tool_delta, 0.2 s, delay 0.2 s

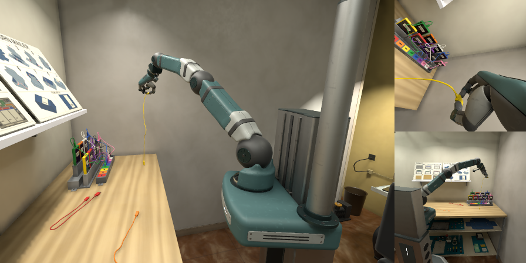R -290 24 1181, 12 81 57, -98 0 20, 4, tips 18 33 107, 18 60 107, 7 45 62. Base. Camera 501, 1 20 98, 100 -3 0

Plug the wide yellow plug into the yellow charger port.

R500500500500500500496t500506498i501495497m500500500 B477500500
